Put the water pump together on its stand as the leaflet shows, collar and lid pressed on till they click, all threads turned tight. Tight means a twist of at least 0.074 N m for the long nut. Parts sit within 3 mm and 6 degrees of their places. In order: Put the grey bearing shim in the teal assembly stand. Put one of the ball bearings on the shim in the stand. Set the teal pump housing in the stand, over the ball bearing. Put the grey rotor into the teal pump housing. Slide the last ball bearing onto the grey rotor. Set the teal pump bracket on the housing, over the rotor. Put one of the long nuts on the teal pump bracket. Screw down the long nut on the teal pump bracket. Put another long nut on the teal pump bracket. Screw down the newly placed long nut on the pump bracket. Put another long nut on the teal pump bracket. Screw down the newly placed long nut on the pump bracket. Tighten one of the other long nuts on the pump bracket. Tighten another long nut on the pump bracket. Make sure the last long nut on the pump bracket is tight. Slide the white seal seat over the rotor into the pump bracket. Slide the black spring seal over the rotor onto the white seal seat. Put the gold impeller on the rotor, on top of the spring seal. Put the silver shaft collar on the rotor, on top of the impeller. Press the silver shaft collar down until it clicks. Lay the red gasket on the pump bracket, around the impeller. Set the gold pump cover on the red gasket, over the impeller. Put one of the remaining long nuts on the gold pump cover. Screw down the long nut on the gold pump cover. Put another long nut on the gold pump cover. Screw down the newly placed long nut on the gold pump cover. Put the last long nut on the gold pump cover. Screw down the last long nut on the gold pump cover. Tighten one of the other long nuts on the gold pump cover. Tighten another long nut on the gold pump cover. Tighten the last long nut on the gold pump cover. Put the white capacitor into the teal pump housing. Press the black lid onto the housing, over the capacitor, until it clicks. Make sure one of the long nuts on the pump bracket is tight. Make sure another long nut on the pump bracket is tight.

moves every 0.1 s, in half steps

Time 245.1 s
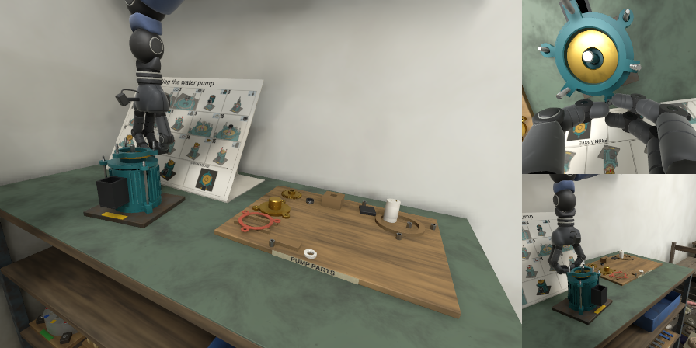C517 R430541417500600500427500569000t500489658i515513660m485505657e510416358

Rt500499500i500500501m500502501
Rt500497500i500502500m500504501
R493496496t500496500i500503500m500505500
R495494496t500496500i500503500m500504500
R497494497500498500500i500501500
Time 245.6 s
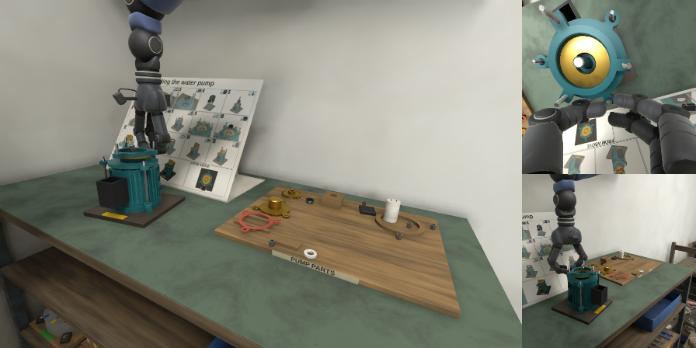C517 R429540417499600500432500574006t500484658i515516660m485510658e511418358

Rt500499500m500503501
Ri500499500m500503501
R498498499m500504502
Rt500497501i500502500m500505502
R497498497t500497500
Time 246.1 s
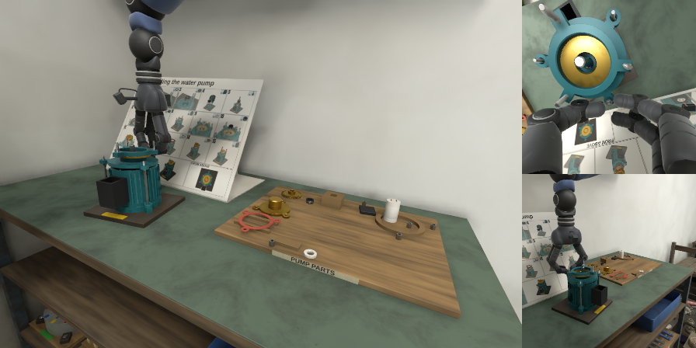C517 R429540417499600500432500573011t500482659i515516660m485515660e511418358

R511482493t500498500
R533456489m500502500e528462483
R568452483m500501500e546430470
R601468476e566442453
R621488471e579474436
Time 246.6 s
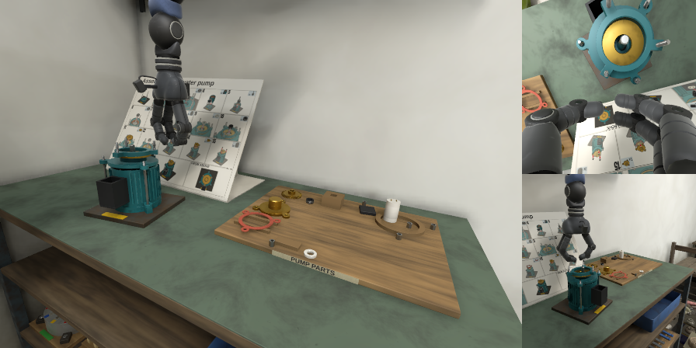C517 R447533413500600500432500573014t500481658i515518660m485517660e521406351

R625498472
R626502477
R625506479e567500430
R625506481e560498432
R624506484e552498436
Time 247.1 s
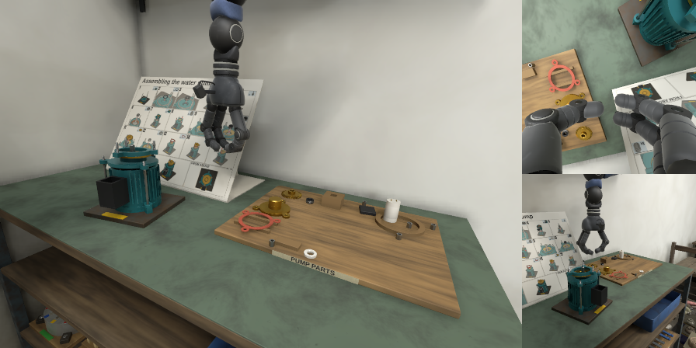C517 R482535407499600500432499573014t500481658i515518660m485517660e541405331

R624506489
R624512491e542518444
R625520495
R626526498
R622528503
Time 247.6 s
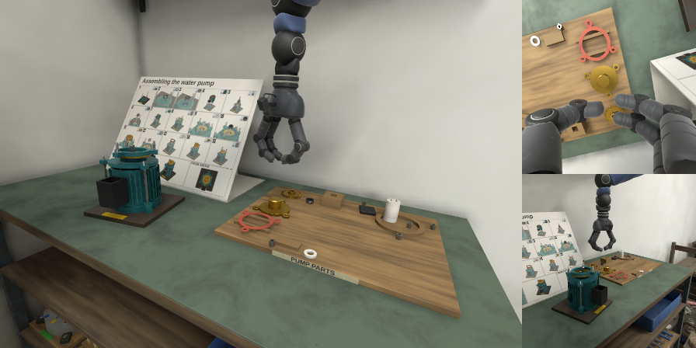C517 R516540406499600499432499573014t500481658i515518660m485517660e552408315

R621530507e511514484
R620532510e504516493
R619530512501502496500e499522502
R621532515e493524510
R620534517e487528521
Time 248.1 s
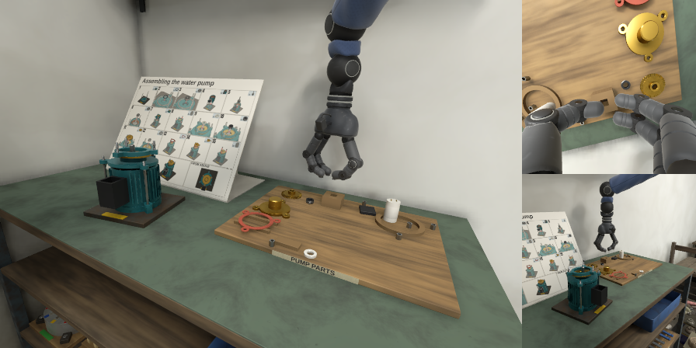C517 R550550409499600499433500574014t500481658i515518660m485517660e553412313

R619534521e479532527
R617536522e471540541
R599538519e466544544
R569540514
R538528507
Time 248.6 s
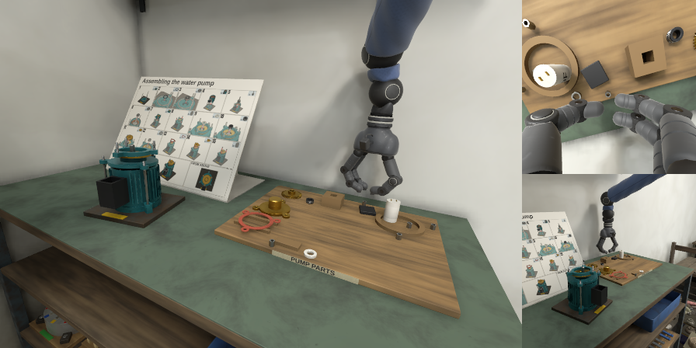C517 R577561414499600499433500574014t500481658i515518660m485517660e547421321

hold
R498496499
hold
R496496499
hold
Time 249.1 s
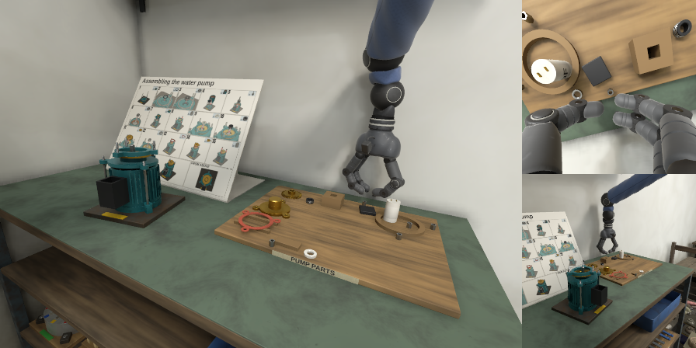C517 R577562414500600500433500574014t500481658i515518660m485517660e546422322

hold
R496496499
R496496499
hold
hold
R490516493
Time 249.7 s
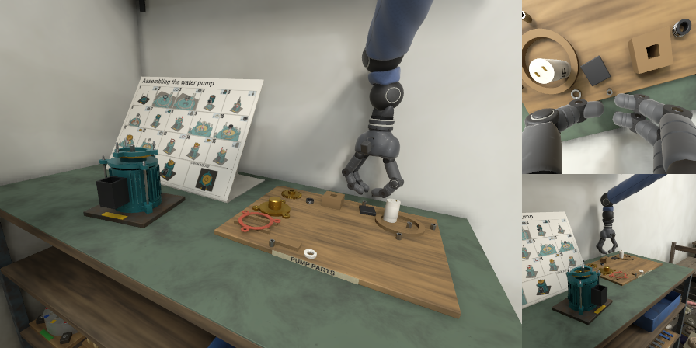C517 R577562415500600500433500574014t500481658i515518660m485517660e546422322

R483534487
R487534488
R495520494
R496506499
hold
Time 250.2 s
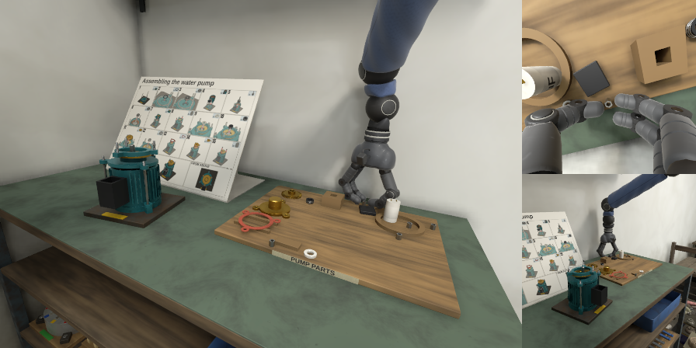C517 R575569413500600500433500574014t500481658i515518660m485517660e545426322

Rt500504500i500496500m500496500
Rt500505500i500495500m500495500
R499498498t500505500i500495500m500495500
Rt500504500i500495500m500495500
Rt500503500i500495500m500495500
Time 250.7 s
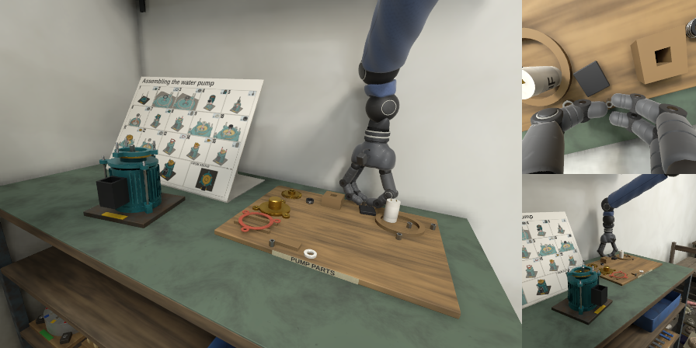C517 R575569413500600500433500574003t500486659i515512660m485511660e545426322

Rt500498500i500501500m500495500
Rt500501499i500499499m500500499
Rt500502498i500498498m500501499
R497496497t500503499i500497499m500500499
R497492497
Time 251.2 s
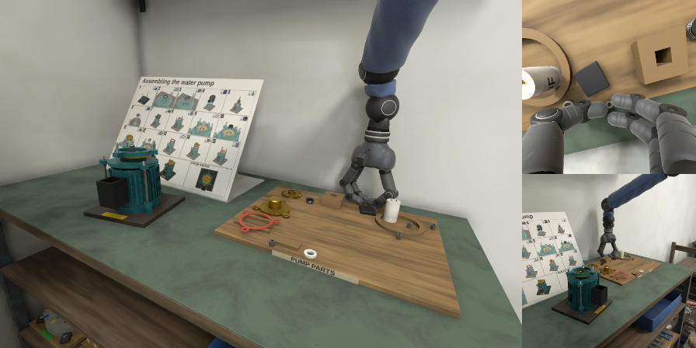C517 R575569413500600500433500574001t500487658i515512660m485509659e545426322

R497486497
R499478498
R498472499
R496466499
R497466497
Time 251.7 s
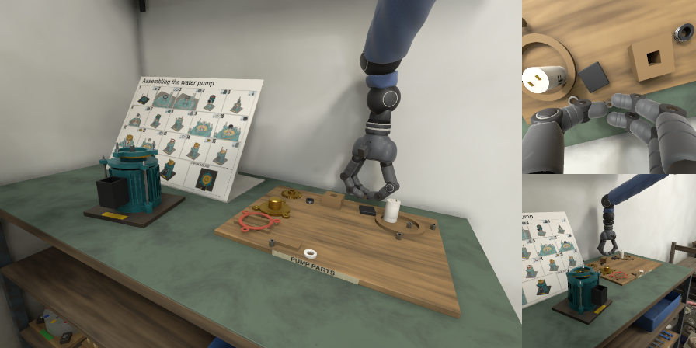C517 R575563413500600500433500574001t500487659i515513660m485508659e547423321

R499476498
hold
hold
hold
hold
hold
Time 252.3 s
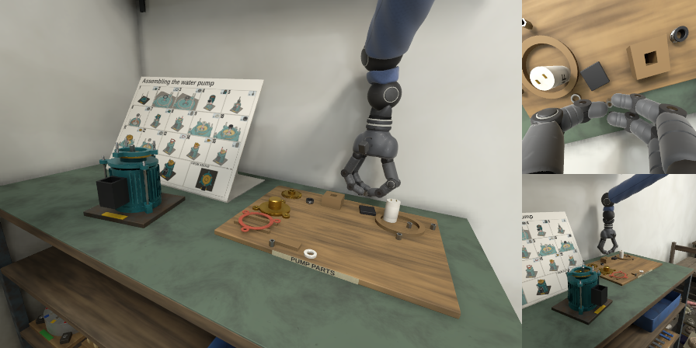C517 R575562413500600500433500574001t500487659i515513660m485508659e547422320

R497494495
R499494496
hold
hold
hold
